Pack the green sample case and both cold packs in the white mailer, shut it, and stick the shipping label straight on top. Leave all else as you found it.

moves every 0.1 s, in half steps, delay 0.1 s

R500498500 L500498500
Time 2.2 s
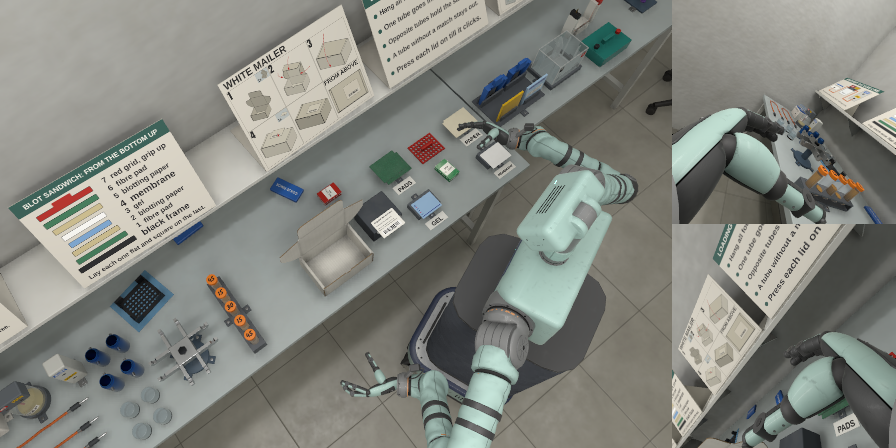C566 R587853475409488460458524587081t513490603i518589604m503590605e699872439 L500877308427510567567498574081t513510603i518411604m503411605e553825245

R489508509504500495500t500505501i500495501m500495500 L493500502498508499500
R474522524508500486500 L484502506496520499500
R456534535514500475500i500495501m500495500 L472506509495532494500
R441546543518502466500t500505501m500499500 L462512510493544488500
R434550547521504463500t500513502i500492502m500497501 L457512510491548483500
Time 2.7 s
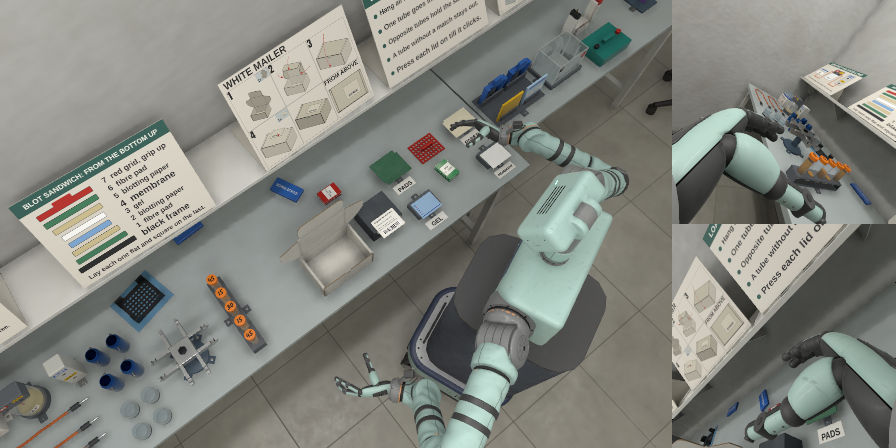C566 R578861482409508459462523590076t513495604i518583606m503584605e691874449 L495879310445516582583497556081t513510603i518411604m503411605e546814250

R431550544521504463500t500503501i500499500m500499500 L458510508489544480500
R429546537521504463500t500508501i500495501m500496500 L460508509488538478500
R430544534522504461500t500514501i500492501m500494500 L462504510485534475500
R431542530522506461500t501516500i500490501m500494500e407508546 L466502511480530475500
R430538525522508461500t500490498i500506498m500502500 L467502513480524477500
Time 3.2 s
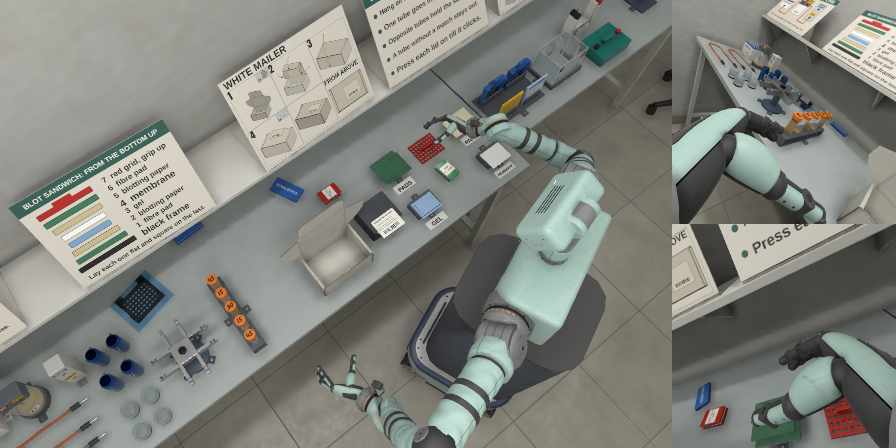C566 R559876493418547468473516595050t513512607i518573607m503578606e669877465 L485882314484536592596483523081t513510603i518411604m503411605e538800258

R431536521521508463500 L469500514479520479500
R434538518521508463500 L471500512477516481500
R437538515520508462500 L473500513475512484500
R440540514520508462500 L478500512474508490500
R449536512518508468500 L481502509476506495500
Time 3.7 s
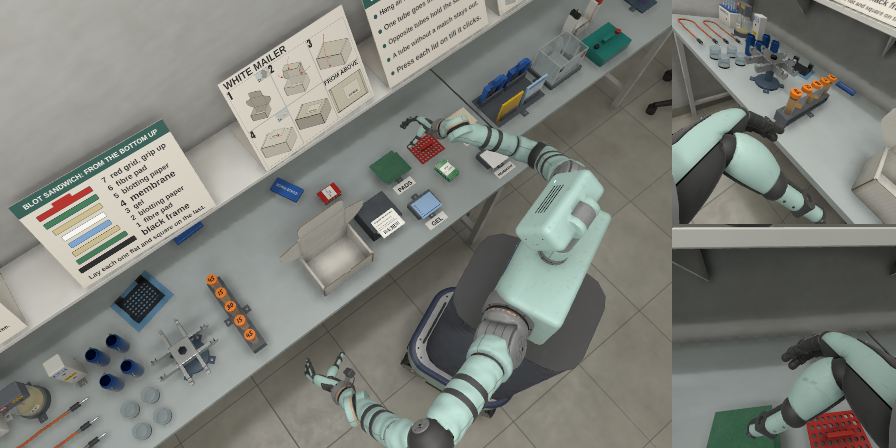C566 R539890500442580488485504599073t513497604i518582605m503582606e642877472 L476884318505559581595472515081t513510603i518411604m503411605e537797260

R462530510514506473500 L483504508482502499500
R477520506509504484500 L490506505491500504500e529574457
R493506502504502495500 L497508503502496507500e549610441
L502508494507492510500e562630445
R505496497500500500500 L504506487513486514500e568626461
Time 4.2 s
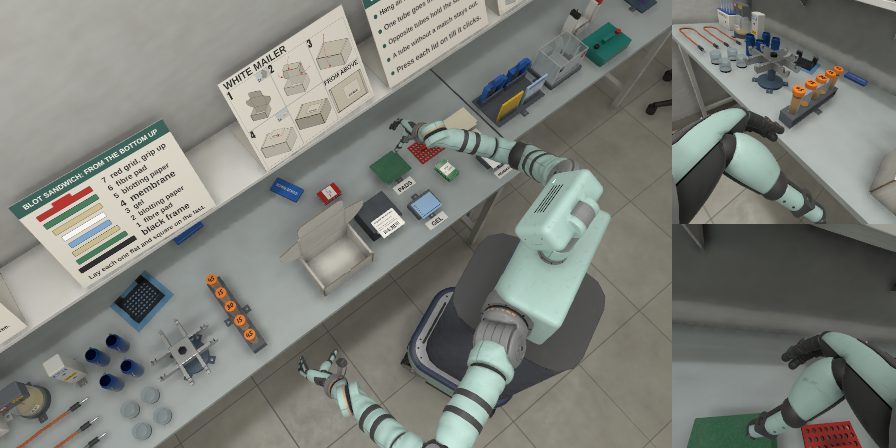C566 R535895501450587494487500599073t513496604i518582605m503582606e632876471 L473887318500561579595476518081t513510603i518411604m503410605e547820248

L505502485514482517500e574624476
L507500483515480519500
L510498480515478521500
L516496475513474520500
L521492473513472520500
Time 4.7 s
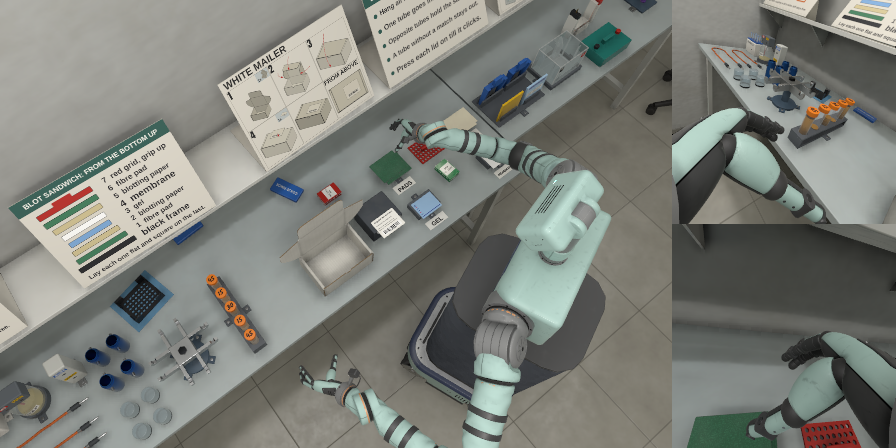C566 R535894501450587494487500599073t513496604i518582605m503582606e632876471 L474887313474548584593490535081t513510603i518411604m503410605e570853246

L524488474512470522500
L530484476512468522500
L535478475510466522500
L534478477508468517500
L529482479507474512500
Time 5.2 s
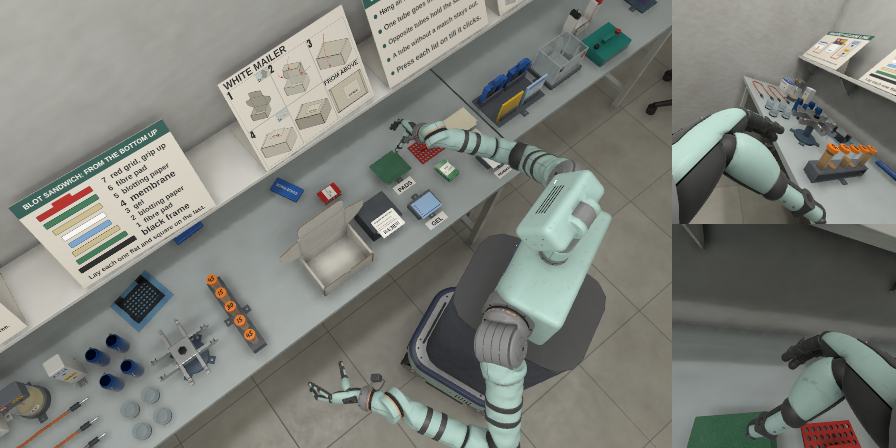C566 R535894501450587494487500599073t513496604i518582605m503582606e631876471 L481882305441532574579502562081t513510603i518411604m503410605e595879265

L519488487504484509500
L508494494
hold
hold
hold
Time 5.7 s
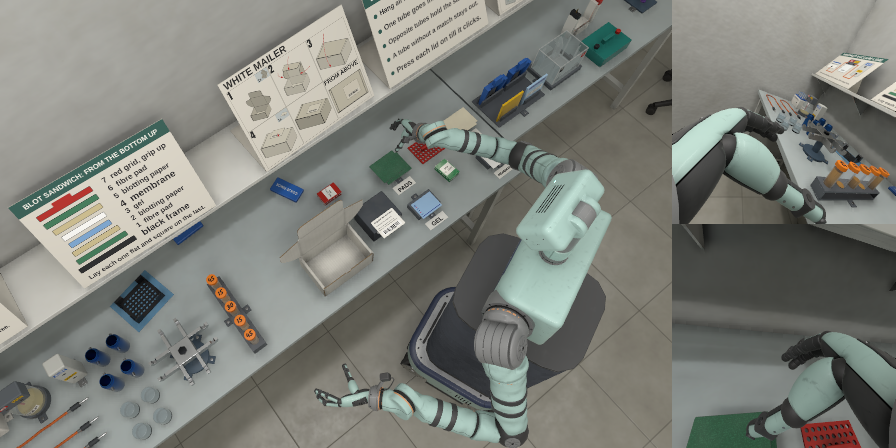C566 R535894501450587494487500599073t513496604i518582605m503582606e631876471 L483881303435529570574504567081t513510603i518411604m503410605e599883271

L502496501
hold
R504494501
hold
R502496499
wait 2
B500501499
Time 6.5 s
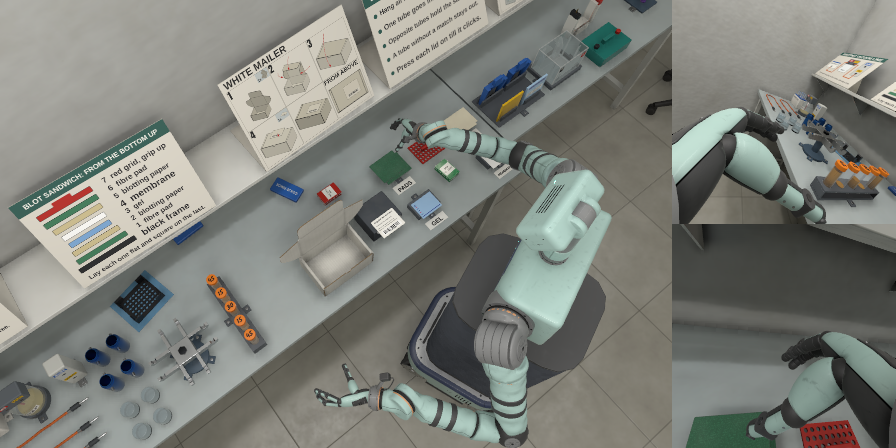C566 R535894501450587494487500599073t513496604i518582605m503582606e632876471 L483881303435529570574504567081t513510603i518411604m503410605e599883271

B501505494
B502512486
B502519476
B503527466
B505535457
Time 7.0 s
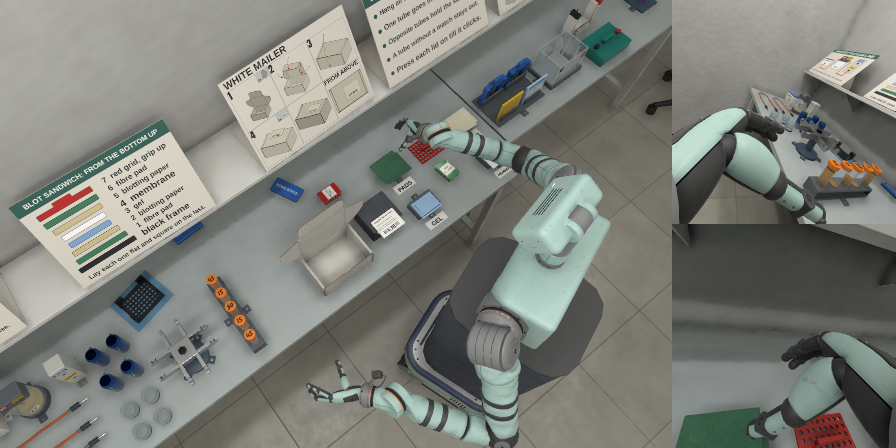C566 R541894501450586497495500600073t513496604i518582605m503582606e634876464 L474880307440529575579504562081t513510603i518411604m503410605e587883266

B507541450
B508547443
B509552436
B510556430
B510558427
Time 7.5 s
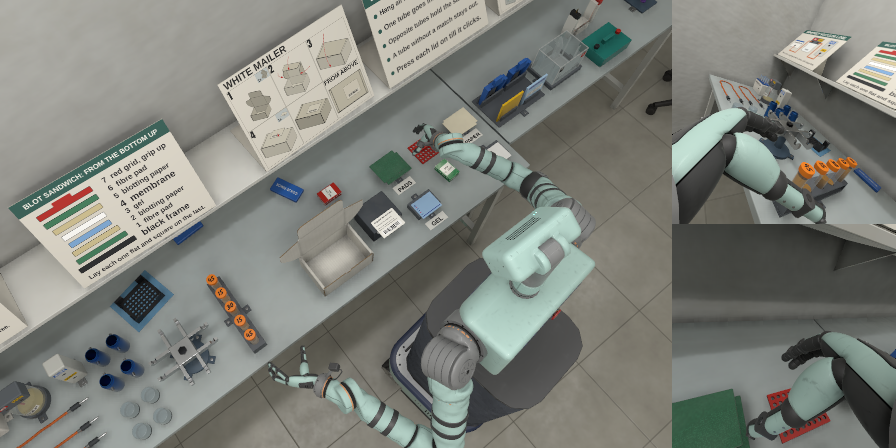C566 R555894496451586509518500598073t513496604i518582605m503582606e638876438 L445881322459529587591504542081t513510603i518411604m503410605e546883257

B511561424
B512563422
B512563422
B511562423
B511560425
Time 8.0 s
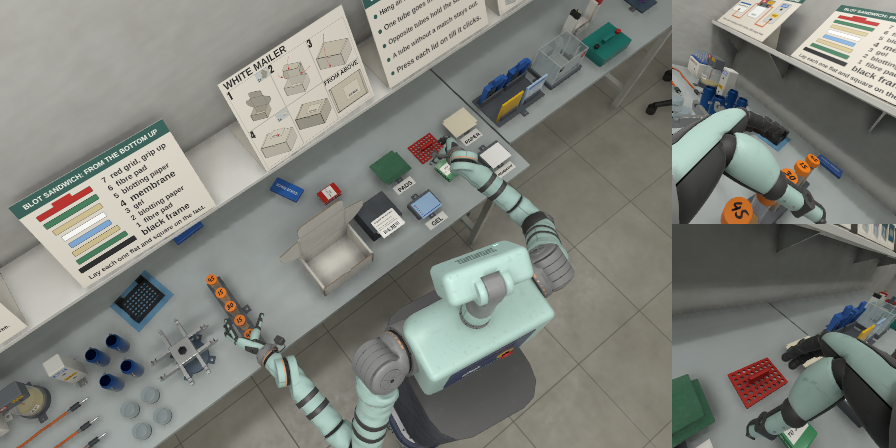C566 R571894484456587523546500589073t513496604i518582605m503582606e634876405 L415881351487529595599504513081t513510603i518411604m503410605e493883259

B510557428
B509554433
B509550438
B508544445
B506538453
